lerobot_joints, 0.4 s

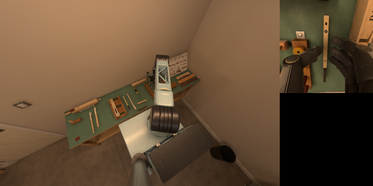R joints 35 91 0 56 4 31 -38, 723 -447 45, 5 1 -100, 100 1 5, 20, tips 0 -23 176, 30 21 178, 0 20 178, -30 20 178. Torso joints 893. Base. Camera 0 172 1228, 45 -24 -86, -47 -88 0
{"j1.pos": 34.7, "j2.pos": 90.8, "j3.pos": 0.0, "j4.pos": 55.8, "j5.pos": 3.7, "j6.pos": 31.2, "j7.pos": -38.5, "grip.pos": 13, "thumb_x.pos": 0.0, "thumb_y.pos": -22.7, "thumb_z.pos": 175.7, "index_x.pos": 30.3, "index_y.pos": 20.6, "index_z.pos": 178.2, "middle_x.pos": 0.0, "middle_y.pos": 20.3, "middle_z.pos": 178.3, "ring_x.pos": -30.3, "ring_y.pos": 20.4, "ring_z.pos": 178.3, "t1.pos": 893.2, "forward.pos": 0.0, "left.pos": 0.0, "turn_left.pos": 0.0}

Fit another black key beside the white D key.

{"j1.pos": 34.8, "j2.pos": 93.1, "j3.pos": 0.2, "j4.pos": 53.1, "j5.pos": 3.4, "j6.pos": 31.6, "j7.pos": -39.0, "grip.pos": 5, "thumb_x.pos": 0.0, "thumb_y.pos": -16.8, "thumb_z.pos": 175.7, "index_x.pos": 30.3, "index_y.pos": 14.1, "index_z.pos": 178.2, "middle_x.pos": 0.0, "middle_y.pos": 12.7, "middle_z.pos": 178.4, "ring_x.pos": -30.3, "ring_y.pos": 12.7, "ring_z.pos": 178.4, "t1.pos": 893.2, "forward.pos": 0.0, "left.pos": 0.0, "turn_left.pos": 0.0}
